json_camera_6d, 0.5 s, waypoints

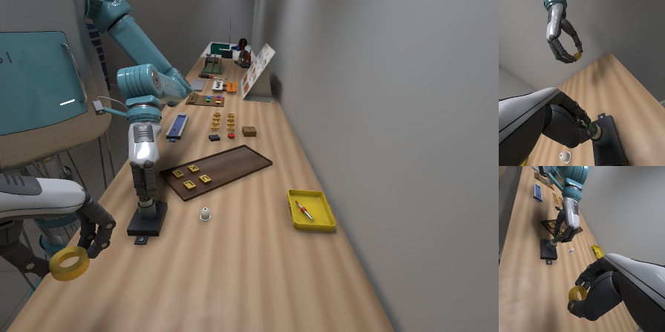R -222 107 294, -9 84 54, 68 -34 65, 29, tips 15 24 124, 22 66 125, 3 70 125. L -218 50 505, -11 87 48, -40 -48 78, 5, tips 15 -35 124, 22 -56 126, 4 -54 124. Base. Camera 423, 9 -84 -53
{"right": {"position": [-0.222, 0.107, 0.294], "rotation": [-0.723, -0.426, 0.544, 0.685, -0.338, 0.645], "gripper": 0.029, "thumb": [0.015, 0.024, 0.124], "index": [0.022, 0.066, 0.125], "middle": [0.003, 0.070, 0.125]}, "left": {"position": [-0.218, 0.050, 0.505], "rotation": [-0.911, 0.105, -0.399, -0.398, -0.483, 0.780], "gripper": 0.005, "thumb": [0.015, -0.035, 0.124], "index": [0.022, -0.056, 0.126], "middle": [0.004, -0.054, 0.124]}, "base": [0.000, 0.000, 0.000]}

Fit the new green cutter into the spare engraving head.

{"right": {"position": [-0.221, 0.107, 0.294], "rotation": [-0.723, -0.426, 0.544, 0.685, -0.338, 0.645], "gripper": 0.014, "thumb": [0.016, 0.035, 0.122], "index": [0.021, 0.061, 0.124], "middle": [0.004, 0.064, 0.124]}, "left": {"position": [-0.219, 0.058, 0.511], "rotation": [-0.911, 0.107, -0.398, -0.397, -0.486, 0.779], "gripper": 0.000, "thumb": [0.018, -0.045, 0.121], "index": [0.020, -0.047, 0.123], "middle": [0.004, -0.054, 0.124]}, "base": [0.000, 0.000, 0.000]}
